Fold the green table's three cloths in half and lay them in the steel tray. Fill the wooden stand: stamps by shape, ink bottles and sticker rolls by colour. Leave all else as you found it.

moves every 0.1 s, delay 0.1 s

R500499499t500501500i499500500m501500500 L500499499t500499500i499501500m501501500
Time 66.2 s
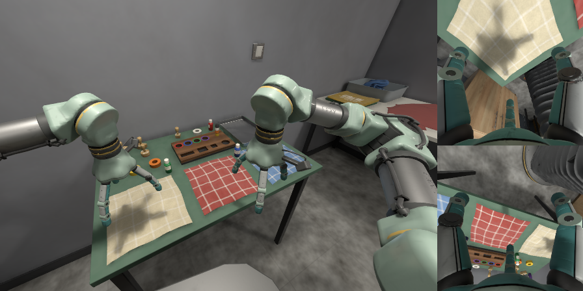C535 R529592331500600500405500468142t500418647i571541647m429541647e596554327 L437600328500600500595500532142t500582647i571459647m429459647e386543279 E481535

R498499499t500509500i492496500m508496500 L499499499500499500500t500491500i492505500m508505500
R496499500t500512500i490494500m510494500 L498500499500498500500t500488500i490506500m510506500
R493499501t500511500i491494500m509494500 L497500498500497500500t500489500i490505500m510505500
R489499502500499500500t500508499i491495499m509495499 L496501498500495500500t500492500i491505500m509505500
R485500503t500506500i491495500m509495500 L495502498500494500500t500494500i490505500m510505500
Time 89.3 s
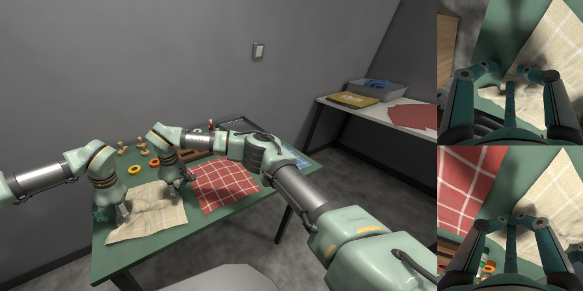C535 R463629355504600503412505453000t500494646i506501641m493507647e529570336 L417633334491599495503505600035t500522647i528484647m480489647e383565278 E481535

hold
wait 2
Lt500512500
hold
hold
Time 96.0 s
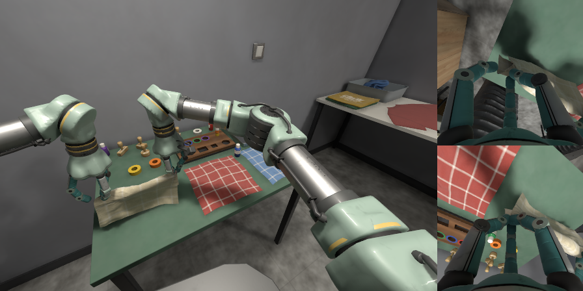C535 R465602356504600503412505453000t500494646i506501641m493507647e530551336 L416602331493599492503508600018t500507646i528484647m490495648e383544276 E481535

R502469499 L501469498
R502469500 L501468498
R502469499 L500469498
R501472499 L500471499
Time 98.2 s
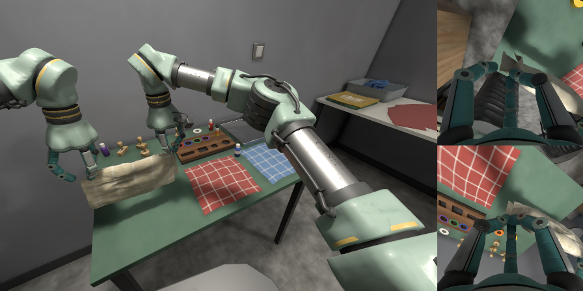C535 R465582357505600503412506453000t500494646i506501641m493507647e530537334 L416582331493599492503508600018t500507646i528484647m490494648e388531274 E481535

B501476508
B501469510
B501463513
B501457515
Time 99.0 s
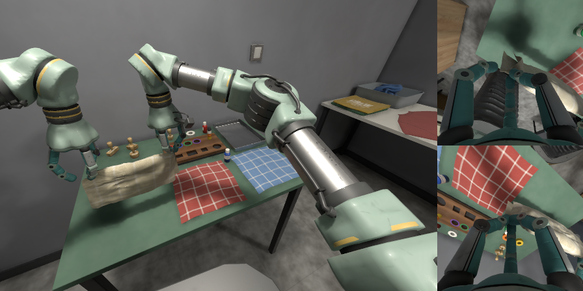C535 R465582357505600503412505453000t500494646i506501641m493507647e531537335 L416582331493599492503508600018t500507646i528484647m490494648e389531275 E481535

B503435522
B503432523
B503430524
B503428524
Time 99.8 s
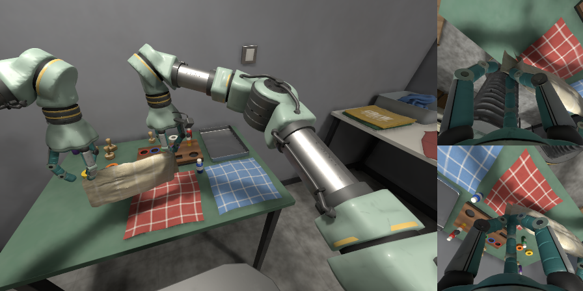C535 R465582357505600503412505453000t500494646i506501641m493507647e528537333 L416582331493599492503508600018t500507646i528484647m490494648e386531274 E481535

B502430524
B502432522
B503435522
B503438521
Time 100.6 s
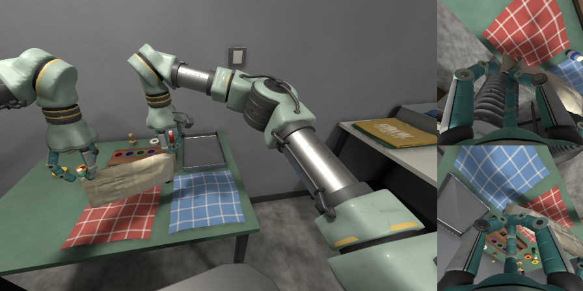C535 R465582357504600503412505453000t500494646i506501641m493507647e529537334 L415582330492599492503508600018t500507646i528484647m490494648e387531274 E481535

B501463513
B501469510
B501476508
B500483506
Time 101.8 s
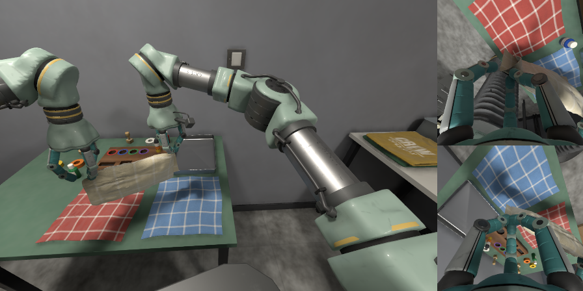C535 R466582357505600503412505453000t500494646i506501641m493507647e532537335 L417582331493599492503508600018t500507646i528484647m490494648e390531274 E481535

B496438547
B496435549
B496434550
B496436549
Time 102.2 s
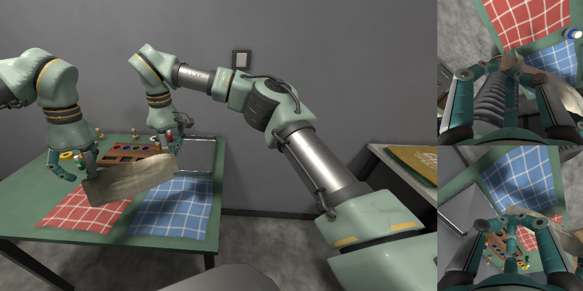C535 R465582357504600503412505453000t500494646i506501641m493507647e528537334 L416582331493599492503508600018t500507646i528484647m490494648e386531274 E481535

B497439546
B497444542
B497452536
B497461529
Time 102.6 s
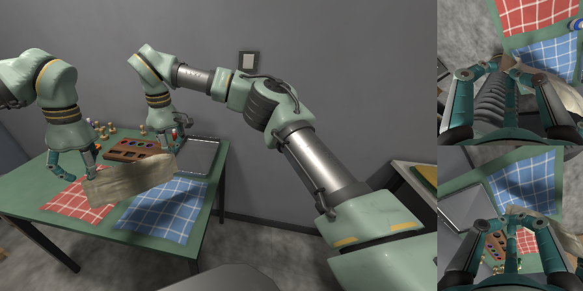C535 R465582357504600503412505453000t500494646i506501641m493507647e528537334 L415582331492599492503508600018t500507646i528484647m490494648e387531273 E481535

B497472521
B498483513
hold
hold
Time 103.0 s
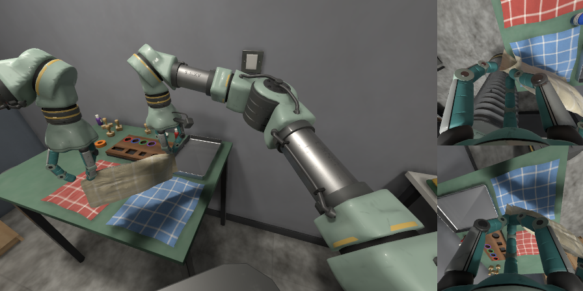C535 R464582357504600503412505453000t500494646i506501641m493507647e527537333 L415582330492599492503508600018t500507646i528484647m490494648e385531273 E481535

hold
hold
hold
hold
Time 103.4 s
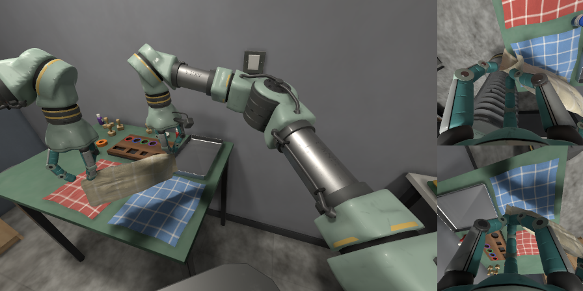C535 R465582357505600503412505453000t500494646i506501641m493507647e529537333 L416582331493599492503508600018t500507646i528484647m490494648e387531274 E481535

hold
hold
hold
hold
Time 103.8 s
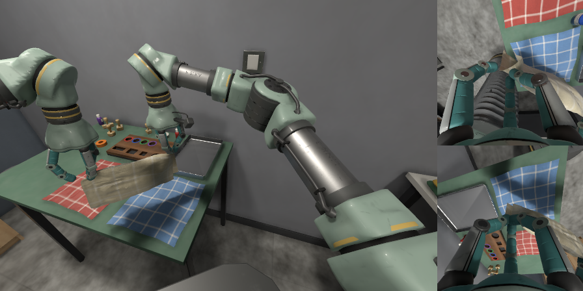C535 R465582357504600503412505453000t500494646i506501641m493507647e528537333 L416582330493599492503508600018t500507646i528484647m490494648e386531274 E481535

hold
hold
hold
hold
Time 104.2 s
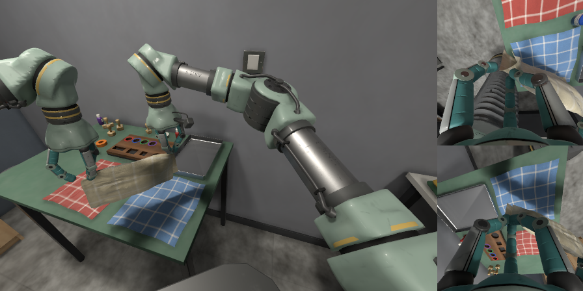C535 R465582357504600503412505453000t500494646i506501641m493507647e528537333 L416582330493599492503508600018t500507646i528484647m490494648e386531274 E481535

hold
hold
hold
hold
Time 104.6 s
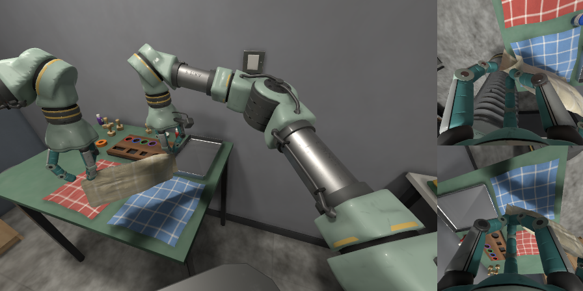C535 R465582357504600503412505453000t500494646i506501641m493507647e528537333 L416582330493599492503508600018t500507646i528484647m490494648e386531274 E481535

hold
hold
hold
hold
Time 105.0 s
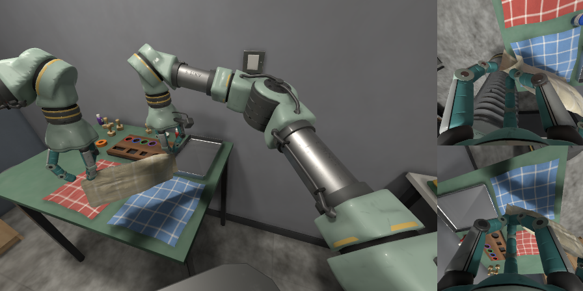C535 R465582357504600503412505453000t500494646i506501641m493507647e528537333 L416582330493599492503508600018t500507646i528484647m490494648e386531274 E481535

hold
B501496503
B505487510
B510476519
B515465527
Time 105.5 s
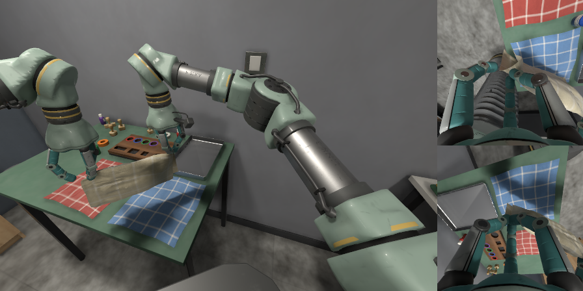C534 R465582357505600503412506453000t500494646i506501641m493508647e529537334 L416582331493599492503508600018t500507646i528484647m490494648e387531275 E481535

B519455534
B522448540
B525444544
B526441546
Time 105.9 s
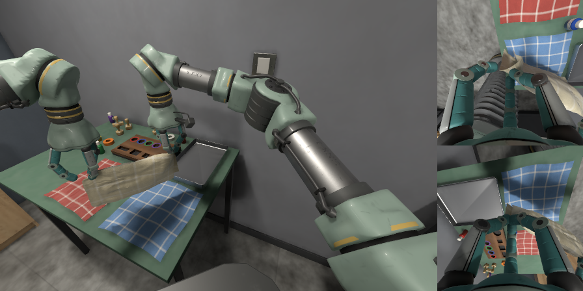C535 R465582357504600503412505453000t500494646i506501641m493508647e528537331 L416582331492599492503508600018t500507646i528484647m490494648e385531275 E481535

B526441547
B525443545
B523447541
B520453536
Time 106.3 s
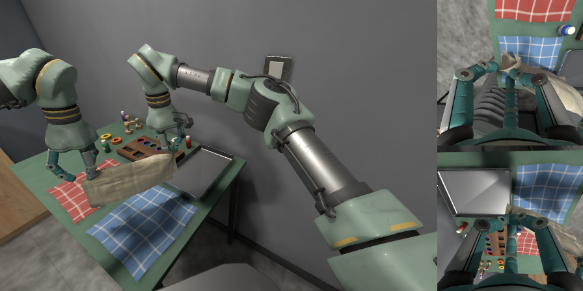C535 R465582357504600503412505453000t500494646i506501641m494508647e528537333 L415582330492599492503508600017t500507646i528484647m491494648e385531273 E481535

B516462530
B511472522
B507484513
hold
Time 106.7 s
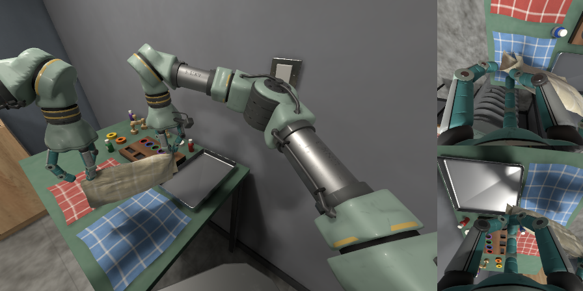C535 R465582356504600503412505453000t500494646i506501641m494508647e527536332 L415582330492599492503509600017t500507646i528484647m491494648e384531272 E481535

hold
hold
hold
hold
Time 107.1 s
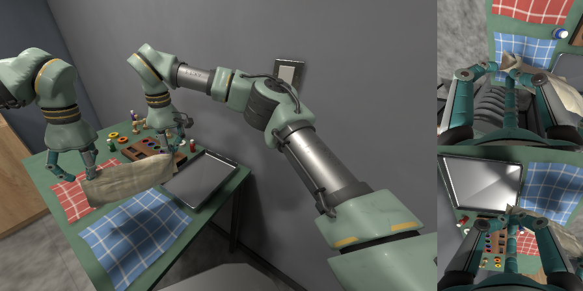C535 R465582357505600503412506453000t500494646i506501641m494508647e529536334 L416582331493599492503508600017t500507646i528484647m491494648e386531274 E481535

hold
hold
hold
hold
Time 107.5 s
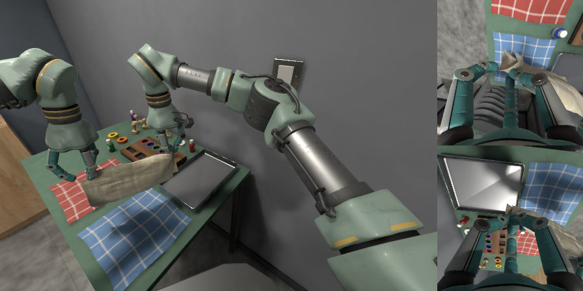C535 R465582357504600503412505453000t500494646i506501641m494508647e528537333 L416582330493599492503508600017t500507646i528484647m491494648e386531274 E481535

R501498498
L501498499
hold
R503499502501499500500 L503498501
R504499506 L506499504501498500500
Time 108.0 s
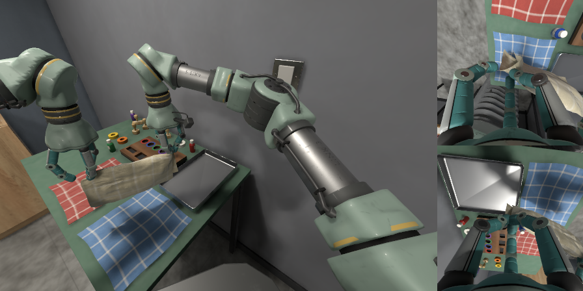C535 R465582357505600503412505452000t500494646i506501641m494508647e528536333 L416582331493599492503508600017t500507646i528484647m491494648e386531274 E481535

R507499513502497501500 L510499509502497501500
R509499520503496501500 L514499513502496501500
R512499527505494502500 L519499519503494502500
R514500533506493502500 L524499523504493502500
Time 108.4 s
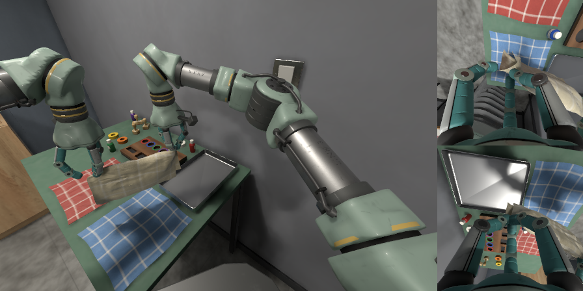C535 R467582363504600506414506449000t500494646i506501641m494508647e530536334 L419582335492599494499506600017t500507646i528484647m491494648e390531277 E481535

R516500537506492502500 L526500526505492502500
R517501539506492502500 L527500526505492502500
R516501539507492502500 L527501527505491502500
R516501538507491501500 L527501526505491502500
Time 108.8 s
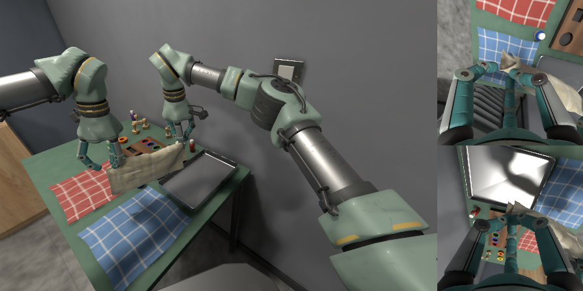C535 R472582376500599513419508442000t500494646i506501641m494508647e533537334 L428582344490599498489501599017t500507646i528484647m491494648e398532284 E481535

R515502538507491501500 L526501526505491502500
R515502538507491501500 L526502526505492502500
R515504537507492502500 L525504526505492502500
R515505537508492502500 L525506526505492502500
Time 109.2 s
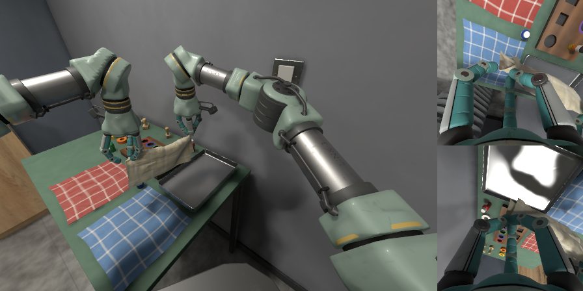C535 R477584389497598520425512434000t500494646i506501641m494508647e534539335 L436583353488599502479495598017t500507646i528484647m491494648e408533291 E481535

R515508537508492502500 L525509525505492501500
R515510537508492502500 L524511525505493501500
R514514536508492501500 L524513524505493501500
R514515535508492501500 L523515523505493501500
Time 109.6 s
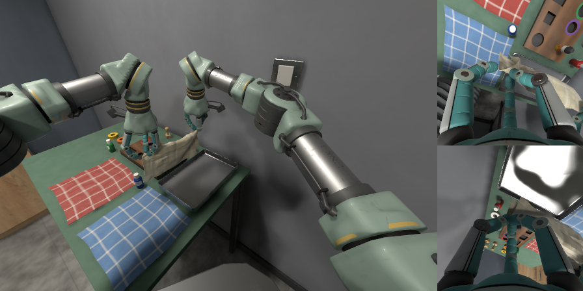C535 R481587401493596527431515430000t500494646i506501641m494508647e535542336 L443587361486599506472491595017t500507646i528484647m491494648e416535295 E481535

R512515531507493501500 L521514521505493501500
R510513526506494501500 L517513517504494501500
R507510518505495501500 L513510513503496501500
R505507512 L509506508502497501500
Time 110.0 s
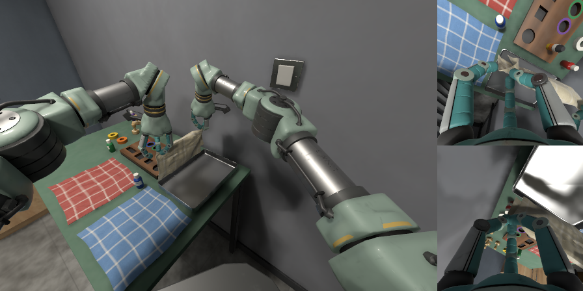C535 R485592412490594533436520426000t500494646i506501641m494508647e534546336 L450592369484598509465486592017t500507646i528484647m491494648e426539300 E481535

R504503505 L505503504
R502501501
R501499498501500500500
hold
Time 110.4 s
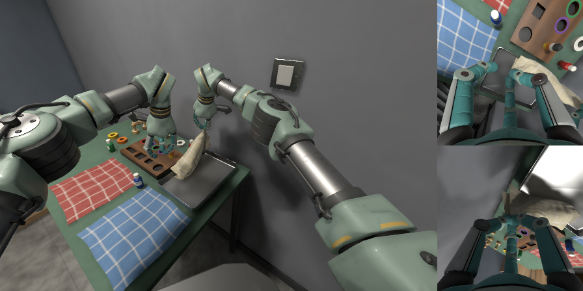C535 R486593415489593535438521425000t500494646i506501641m494508647e533548336 L452593371483598510463484592016t500507646i528484647m492495647e431541301 E481535

hold
hold
R500499497
hold
